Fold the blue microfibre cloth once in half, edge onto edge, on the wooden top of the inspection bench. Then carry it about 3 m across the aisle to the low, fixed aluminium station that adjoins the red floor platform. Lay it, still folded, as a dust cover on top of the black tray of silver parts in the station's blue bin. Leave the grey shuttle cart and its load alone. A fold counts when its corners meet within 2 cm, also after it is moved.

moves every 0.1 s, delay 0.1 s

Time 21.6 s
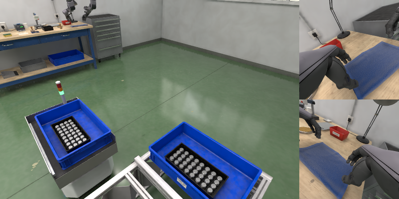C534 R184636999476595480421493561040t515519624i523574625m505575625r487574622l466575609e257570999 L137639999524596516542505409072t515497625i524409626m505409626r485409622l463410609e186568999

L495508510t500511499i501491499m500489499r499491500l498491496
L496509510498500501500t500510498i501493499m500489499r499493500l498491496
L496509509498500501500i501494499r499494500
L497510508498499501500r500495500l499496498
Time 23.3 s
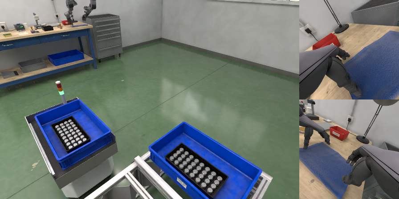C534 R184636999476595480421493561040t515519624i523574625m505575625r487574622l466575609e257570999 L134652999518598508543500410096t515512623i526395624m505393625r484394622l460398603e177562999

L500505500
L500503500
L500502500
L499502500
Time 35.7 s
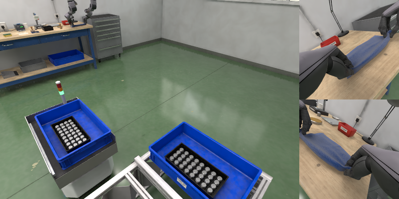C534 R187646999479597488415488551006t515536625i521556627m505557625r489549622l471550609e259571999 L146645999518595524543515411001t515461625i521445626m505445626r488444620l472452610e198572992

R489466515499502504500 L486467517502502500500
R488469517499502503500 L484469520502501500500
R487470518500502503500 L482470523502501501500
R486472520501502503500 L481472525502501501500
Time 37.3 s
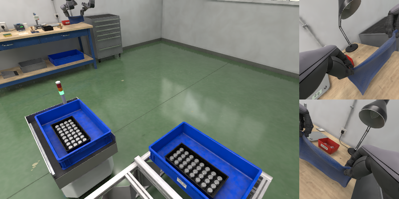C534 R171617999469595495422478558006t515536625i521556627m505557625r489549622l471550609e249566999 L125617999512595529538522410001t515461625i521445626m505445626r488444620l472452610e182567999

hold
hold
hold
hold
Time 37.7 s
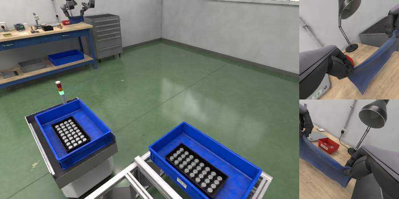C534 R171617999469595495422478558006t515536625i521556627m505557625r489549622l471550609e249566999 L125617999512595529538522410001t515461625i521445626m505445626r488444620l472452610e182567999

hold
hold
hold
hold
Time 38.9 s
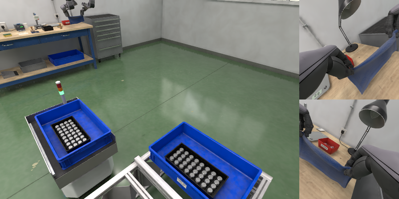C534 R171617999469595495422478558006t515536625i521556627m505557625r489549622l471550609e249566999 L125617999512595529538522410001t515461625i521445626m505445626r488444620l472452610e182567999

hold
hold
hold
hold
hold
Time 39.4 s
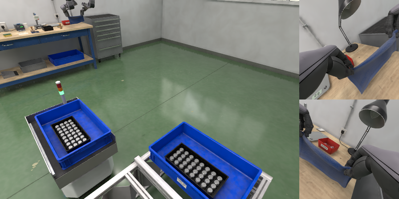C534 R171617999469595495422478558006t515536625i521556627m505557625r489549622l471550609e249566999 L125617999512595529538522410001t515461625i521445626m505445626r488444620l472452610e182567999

R503507497502500501500 L502505497501500501500
R506514494504500503500 L505511494503500502500
R509520489505501504500 L509516489504499503500
R510521487506501504500 L510518486505499504500
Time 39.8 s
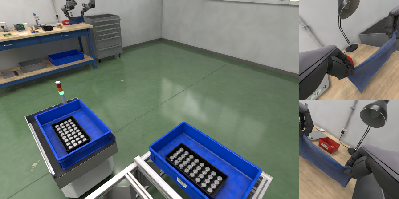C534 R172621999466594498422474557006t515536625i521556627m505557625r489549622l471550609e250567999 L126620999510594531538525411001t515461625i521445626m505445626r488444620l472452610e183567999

R512523484507501504500 L512520484506499505500
R514523483507501505500 L513522483506499505500
R515522482508501505500r500497498 L515522482506499506500
R515521481508502505500 L515521481506498507500
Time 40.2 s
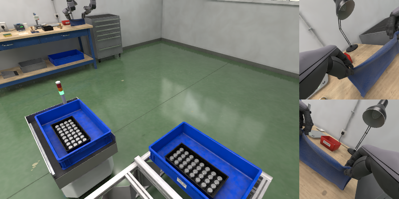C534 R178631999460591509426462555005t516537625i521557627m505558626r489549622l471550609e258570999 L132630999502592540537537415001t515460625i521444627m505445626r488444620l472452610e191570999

R514521481508502504500 L515521481507498507500
R515521481507501505500r500498499 L515521481507498507500
R515519481506500505500 L515521481506499506500
R516519481506499506500 L515521482507500505500
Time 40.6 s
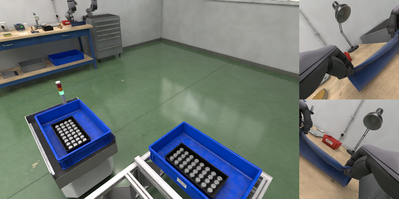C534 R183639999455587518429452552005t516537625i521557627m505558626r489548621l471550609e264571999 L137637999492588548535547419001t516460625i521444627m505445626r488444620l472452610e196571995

R515519480506499506500 L515521481507501504500
R514516482506500505500 L515519481507501504500
R513513484505501504500 L513516484506500504500t502475489
R510511486505502503500 L511513486504498505500
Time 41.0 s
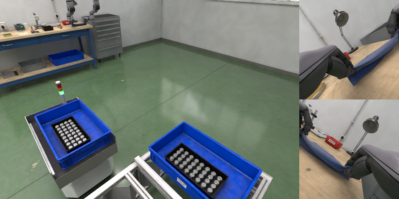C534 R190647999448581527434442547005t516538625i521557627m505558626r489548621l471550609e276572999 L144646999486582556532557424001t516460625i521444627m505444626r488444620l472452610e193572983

R508508489505502502500 L509509491503498504500
R506504493504501502500 L506507493503499503500
R503502497 L502504496502499502500
hold
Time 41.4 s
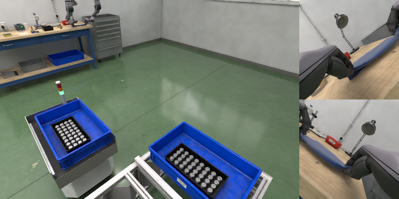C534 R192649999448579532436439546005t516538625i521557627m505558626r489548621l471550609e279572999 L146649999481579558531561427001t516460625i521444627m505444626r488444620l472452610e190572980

hold
R500500500
hold
hold
R498494501499499500500 L499493502500502498500
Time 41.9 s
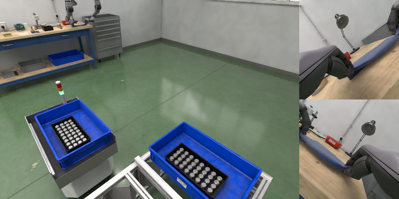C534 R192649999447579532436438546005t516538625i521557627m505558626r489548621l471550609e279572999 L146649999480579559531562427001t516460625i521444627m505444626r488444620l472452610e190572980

R497487503497498499500 L497485504499503497500
R495482506496498499500 L495479506498503496500
R495480508496499499500 L494477507497502496500
R493477511496500498500 L491474509496501496500
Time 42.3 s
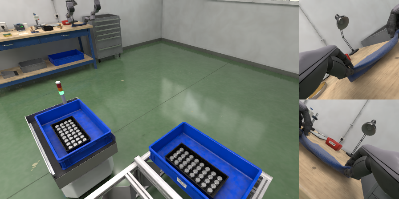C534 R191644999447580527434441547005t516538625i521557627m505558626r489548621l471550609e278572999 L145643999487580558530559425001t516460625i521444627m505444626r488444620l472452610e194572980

R490475513497501496500 L489471512496499497500
R487474516497502496500 L486469516496498497500
R485475520497502497500 L484471519497499497500
R483478522496500497500 L482474521497501496500
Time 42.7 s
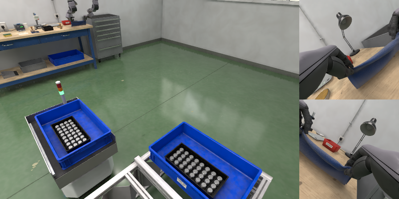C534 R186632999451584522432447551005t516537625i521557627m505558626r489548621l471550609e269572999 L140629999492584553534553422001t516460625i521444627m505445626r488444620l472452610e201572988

R482481524495499497500 L481477523496502495500
R480484526494499497500 L479481525496502494500
R479487528494499497500 L478485527496501495500
R478491528495500497500 L477488528495500496500
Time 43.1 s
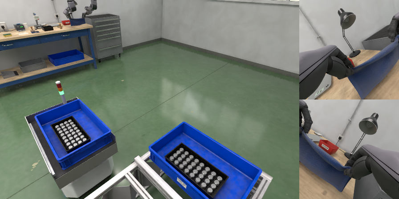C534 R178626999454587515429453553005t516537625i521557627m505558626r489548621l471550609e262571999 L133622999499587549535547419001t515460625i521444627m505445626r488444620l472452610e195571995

R478493529496501496500 L478490529494499497500
R478495527497501495500 L479493528495499498500
R479496525497502495500 L480496526495498499500
R483498521498502495500 L483498521495498500500
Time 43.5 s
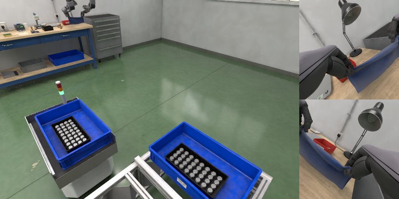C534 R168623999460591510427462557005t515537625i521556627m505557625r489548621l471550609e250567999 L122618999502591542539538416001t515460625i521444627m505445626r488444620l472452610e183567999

R486500517499502496500 L487499517496498501500
R490500513499501497500 L490500513497499501500
R493500508500501498500 L493500509498499500500
R497501505 L496500505
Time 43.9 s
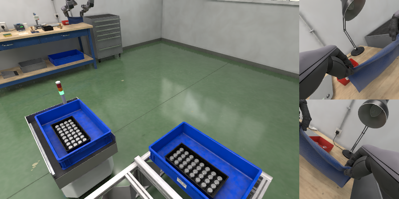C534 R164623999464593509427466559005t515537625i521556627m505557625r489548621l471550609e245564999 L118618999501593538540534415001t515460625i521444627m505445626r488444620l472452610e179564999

hold
hold
hold
hold
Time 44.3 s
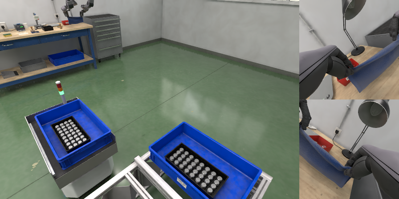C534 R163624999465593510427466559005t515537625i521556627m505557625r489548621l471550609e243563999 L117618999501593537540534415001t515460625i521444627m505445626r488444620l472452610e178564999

hold
hold
hold
hold
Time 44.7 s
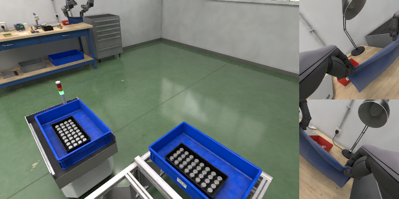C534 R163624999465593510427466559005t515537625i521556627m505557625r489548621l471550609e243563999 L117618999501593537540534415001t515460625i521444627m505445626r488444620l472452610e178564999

hold
hold
hold
hold
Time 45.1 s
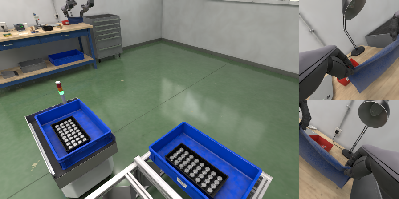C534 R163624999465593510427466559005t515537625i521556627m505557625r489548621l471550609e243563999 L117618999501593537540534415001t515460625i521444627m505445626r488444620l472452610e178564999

hold
hold
hold
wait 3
R502505498 L502504497
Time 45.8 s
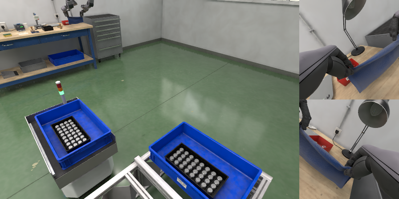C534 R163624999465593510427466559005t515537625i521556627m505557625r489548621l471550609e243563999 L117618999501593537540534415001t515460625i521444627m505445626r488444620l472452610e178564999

R504511495 L504509495500500501500
R507516491500499501500 L507513491
R508518490501499501500 L508514489501500501500
R512517486501500501500 L511515486
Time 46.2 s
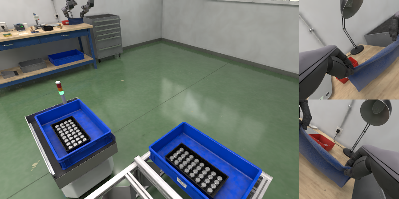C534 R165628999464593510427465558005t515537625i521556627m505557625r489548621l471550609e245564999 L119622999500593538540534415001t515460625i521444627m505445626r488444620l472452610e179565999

R514515483501500501500 L513514483502501500500
R516512481501499501500 L516512480502501500500
R516510480501499502500 L516511479502501501500
R516510480 L516512480502501501500
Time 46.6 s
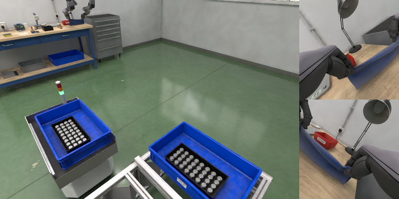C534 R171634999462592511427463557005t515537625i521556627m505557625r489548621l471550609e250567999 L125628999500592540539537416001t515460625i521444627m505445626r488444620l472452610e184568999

R516511481501500501500 L515514481
R514512482502500501500 L514516482501500501500
R514512482501499501500 L514517482501500502500
R514512483501499501500 L514518482501500502500
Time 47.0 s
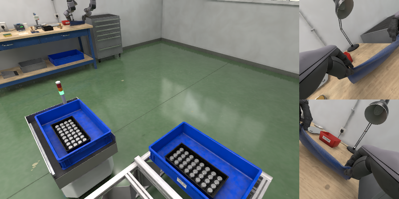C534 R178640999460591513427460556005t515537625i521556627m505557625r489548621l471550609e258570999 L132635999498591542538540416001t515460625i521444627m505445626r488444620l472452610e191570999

R514512484501499502500 L513517483501499502500
R514513483 L513517483501499501500
R514512483501500501500 L514517483501500501500
R513511483501500501500 L513516483502501501500
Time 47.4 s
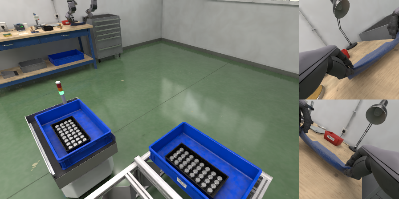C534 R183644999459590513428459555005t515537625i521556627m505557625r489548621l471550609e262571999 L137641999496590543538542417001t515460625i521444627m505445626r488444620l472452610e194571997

R514511483501499501500 L514515482502501501500
R512509485501499501500 L512512484
R511506487 L511509487501500501500
R508503490500500501500 L508506490
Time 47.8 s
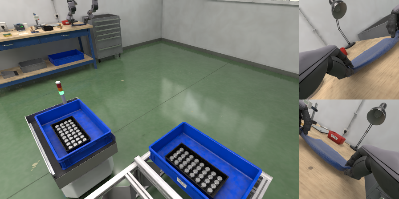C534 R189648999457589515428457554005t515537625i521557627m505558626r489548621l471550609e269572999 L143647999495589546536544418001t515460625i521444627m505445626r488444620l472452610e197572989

R506503492500500501500 L506504492
R504502496 L503503496
L500501499
hold
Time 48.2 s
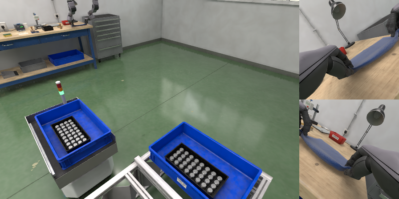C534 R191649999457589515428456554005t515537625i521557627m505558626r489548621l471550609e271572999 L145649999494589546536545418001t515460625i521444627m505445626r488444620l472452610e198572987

hold
Lm500508496
Rt501516494i499490496m500499499r500505500l499506501 L500500500t501486494i499509497m500502498r500496501l499493501
Rt500497498i501506499m500509500r499514501l497515502 Lt500505498i501493499m500490499r499489501l497484501
Rt500484499i502516499m500516499r498525502l495523501 Lt500519500i502483499m500482500r499487501l495475500
Rt500481499i502517499m500515499r498519500l496517500 Lt500522500i502482499m500483500r499490500
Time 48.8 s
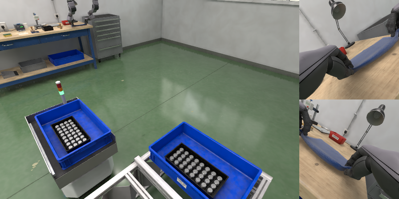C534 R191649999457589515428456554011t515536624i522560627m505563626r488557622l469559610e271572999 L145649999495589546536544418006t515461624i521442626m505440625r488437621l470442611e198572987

Rt500482500i501515498r499510499 Li501485499m500489500r499491500l498489499
Rt499493500i501506499m500503500r500505499l499505499 Lt500507500i501495500l499496499
Rt500499500i500501499 Li500499500m500499500
Ri500499500
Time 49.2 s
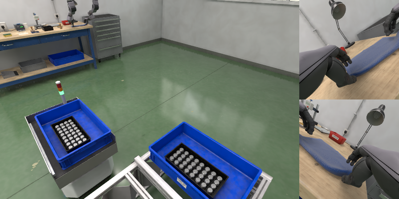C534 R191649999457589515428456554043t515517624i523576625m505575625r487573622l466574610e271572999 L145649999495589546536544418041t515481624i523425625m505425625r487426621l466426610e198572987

L500501500l500499500
R500501500
hold
hold
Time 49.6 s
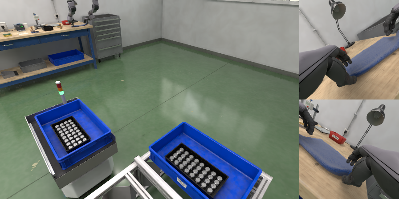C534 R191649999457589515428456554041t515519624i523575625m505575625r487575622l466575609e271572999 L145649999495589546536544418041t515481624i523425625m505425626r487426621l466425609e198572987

R499497500498499499500 L500497500499501499500
R499494500496499498500 L500494501497501497500
R499491501494499497500 L500492501496501495500
R500490501493499496500 L499491501495501494500
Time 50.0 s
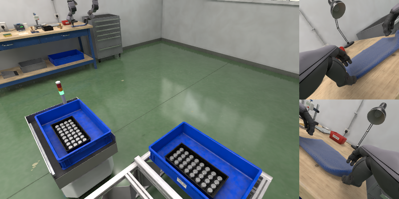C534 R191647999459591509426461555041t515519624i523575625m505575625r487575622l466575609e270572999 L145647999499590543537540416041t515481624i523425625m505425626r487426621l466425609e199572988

R499488502492499495500 L499489501493501492500
R498487503490500494500 L498487503492501491500
R498486504489500494500 L497487503492501491500
R498487504490499494500 L496488503492501491500
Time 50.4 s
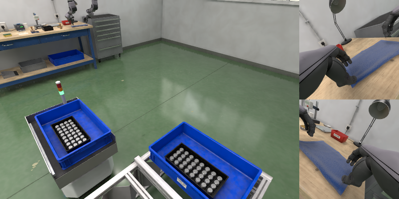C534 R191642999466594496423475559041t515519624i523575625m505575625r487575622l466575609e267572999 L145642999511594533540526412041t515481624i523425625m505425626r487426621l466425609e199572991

R498489504491499494500 L497490503492500491500
R497489504491500495500 L496490504493500492500
R497491503492500496500 L497492503494500494500
R498493503494499496500 L497493503495500495500
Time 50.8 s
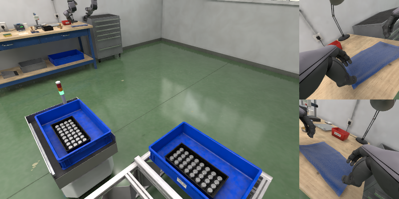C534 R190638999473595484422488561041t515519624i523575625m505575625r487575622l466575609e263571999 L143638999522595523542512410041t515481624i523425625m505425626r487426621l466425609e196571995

hold
hold
L501500499
hold
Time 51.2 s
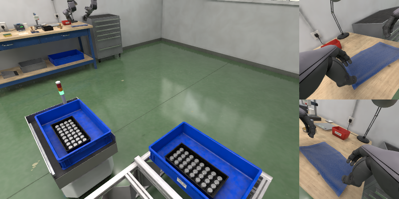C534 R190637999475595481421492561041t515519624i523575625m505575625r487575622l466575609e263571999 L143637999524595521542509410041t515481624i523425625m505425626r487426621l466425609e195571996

R500501500t500501500m500499500r500498500l500498500 L500501500t500498500i500502500m500502500r500501500l500501500
R503506496501501501500t500504500i500496500m500496500r500495500l501495500 L502506498500501502500t500495500i500505500m500505500r500505500l501504500
R507511491502502501500 L503512496499502504500
R510517486502502500500t500504500m500496500 L506518495499503505500t500494499m500502499l501504500
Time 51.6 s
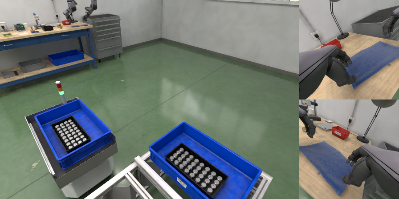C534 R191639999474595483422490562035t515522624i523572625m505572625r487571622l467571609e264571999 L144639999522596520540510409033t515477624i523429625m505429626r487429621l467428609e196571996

R511521485503503501500t500501500i500501500m500501500 L505521495500504506500t499500500m500501500r500501500l500501500
R509521488503503501500t500507499i500497500m500499500 L505522496500503506500t500498500i500502500m500501500l500501500
R507519491t500501500i500498500 L504519496500502505500t500492499i500505499m500503500
R503515496501501500500t500504500 L502515499500502503500t500499500i500501500m500501500
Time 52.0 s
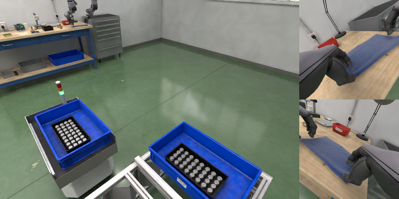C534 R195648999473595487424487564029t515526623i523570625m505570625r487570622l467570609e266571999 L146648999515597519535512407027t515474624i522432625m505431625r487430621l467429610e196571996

R502512497501501500500t501511498i500494499m500496499 L500511500500501502500t500502500i500499500
R501508498501501500500t500500501i500501500m500500501 L500507500500501502500m500499500
R500505500t499496501i500501501 L500504500
R500503500m500501501 L500502500500500500500
